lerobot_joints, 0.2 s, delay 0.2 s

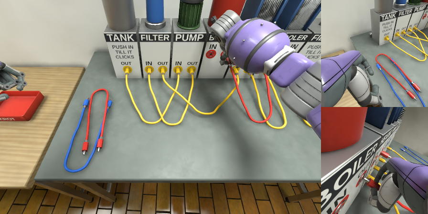R joints 91 24 -67 54 28 -92 113, 677 -286 105, 23 4 -97, 12 -99 -1, 3, tips 19 34 106, 20 59 108, 7 45 62, -10 44 55. L joints 32 72 4 93 98 -82 5, 425 397 192, -26 -41 -87, -96 18 21, 16, tips 17 -25 106, 17 -69 108, 6 -43 74, -10 -40 66. Torso joints 470. Base. Head 0 52. Camera 142 0 502, 62 0 -79, 0 -100 0
{"right_j1.pos": 91.2, "right_j2.pos": 24.0, "right_j3.pos": -66.6, "right_j4.pos": 54.2, "right_j5.pos": 28.1, "right_j6.pos": -91.7, "right_j7.pos": 112.8, "right_grip.pos": 3, "right_thumb_x.pos": 19.0, "right_thumb_y.pos": 34.1, "right_thumb_z.pos": 106.1, "right_index_x.pos": 19.8, "right_index_y.pos": 59.3, "right_index_z.pos": 108.3, "right_middle_x.pos": 6.6, "right_middle_y.pos": 45.0, "right_middle_z.pos": 62.1, "right_ring_x.pos": -10.1, "right_ring_y.pos": 43.8, "right_ring_z.pos": 55.3, "left_j1.pos": 32.4, "left_j2.pos": 72.2, "left_j3.pos": 4.5, "left_j4.pos": 93.1, "left_j5.pos": 98.4, "left_j6.pos": -82.4, "left_j7.pos": 4.7, "left_grip.pos": 17, "left_thumb_x.pos": 16.9, "left_thumb_y.pos": -25.1, "left_thumb_z.pos": 106.0, "left_index_x.pos": 17.1, "left_index_y.pos": -68.6, "left_index_z.pos": 107.5, "left_middle_x.pos": 6.1, "left_middle_y.pos": -43.5, "left_middle_z.pos": 74.2, "left_ring_x.pos": -10.0, "left_ring_y.pos": -40.4, "left_ring_z.pos": 66.2, "t1.pos": 470.4, "forward.pos": 0.0, "left.pos": 0.0, "turn_left.pos": 0.0, "pan.pos": 0.0, "tilt.pos": 51.9}

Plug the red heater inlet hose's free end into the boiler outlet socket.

{"right_j1.pos": 90.0, "right_j2.pos": 25.9, "right_j3.pos": -65.8, "right_j4.pos": 58.4, "right_j5.pos": 26.8, "right_j6.pos": -89.6, "right_j7.pos": 115.5, "right_grip.pos": 0, "right_thumb_x.pos": 21.4, "right_thumb_y.pos": 47.5, "right_thumb_z.pos": 99.0, "right_index_x.pos": 20.7, "right_index_y.pos": 47.2, "right_index_z.pos": 101.2, "right_middle_x.pos": 6.6, "right_middle_y.pos": 45.0, "right_middle_z.pos": 62.2, "right_ring_x.pos": -10.0, "right_ring_y.pos": 43.8, "right_ring_z.pos": 55.4, "left_j1.pos": 32.6, "left_j2.pos": 72.2, "left_j3.pos": 4.3, "left_j4.pos": 93.0, "left_j5.pos": 98.4, "left_j6.pos": -82.4, "left_j7.pos": 4.7, "left_grip.pos": 17, "left_thumb_x.pos": 17.0, "left_thumb_y.pos": -24.9, "left_thumb_z.pos": 106.0, "left_index_x.pos": 17.0, "left_index_y.pos": -68.4, "left_index_z.pos": 107.5, "left_middle_x.pos": 6.1, "left_middle_y.pos": -43.4, "left_middle_z.pos": 74.2, "left_ring_x.pos": -10.0, "left_ring_y.pos": -40.4, "left_ring_z.pos": 66.3, "t1.pos": 470.4, "forward.pos": 0.0, "left.pos": 0.1, "turn_left.pos": 0.0, "pan.pos": 0.1, "tilt.pos": 51.9}
